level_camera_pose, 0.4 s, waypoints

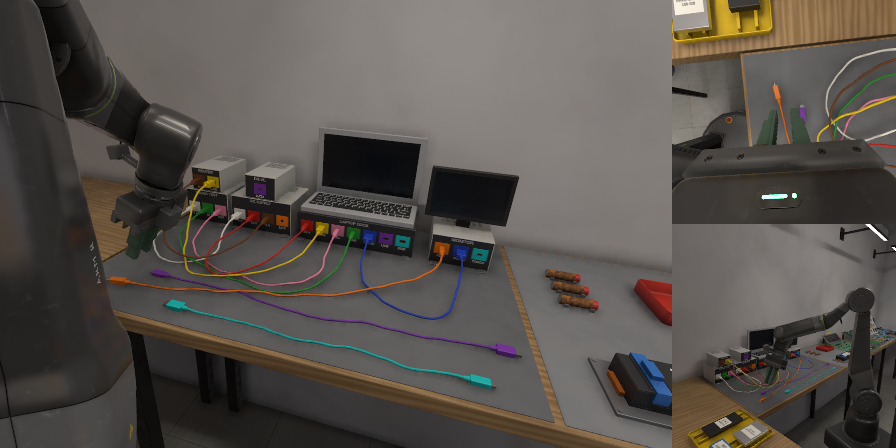R -327 314 563, -42 90 12, 28 0 96, 18. Base. Camera 392, 2 40 92, 100 -6 0
R418578391458590512528500596018 B500500500

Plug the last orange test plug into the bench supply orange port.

R409580390457590508518500598018
